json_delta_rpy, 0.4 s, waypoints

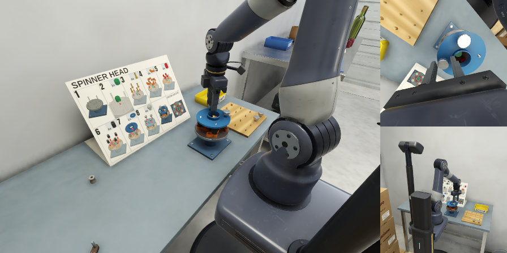R 375 -108 957, 0 0 -100, -82 57 0, 35. Base. Camera 43 424 1314, 51 -62 -60, -76 -65 3

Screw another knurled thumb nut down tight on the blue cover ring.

{"arm": {"position": {"x": 0.5, "y": 0.4, "z": 0.5}, "rotation": {"roll": 0.3, "pitch": 0.4, "yaw": 54.9}}, "base": {"forward": 0.0, "left": -0.1, "turn_left": 0.0}}
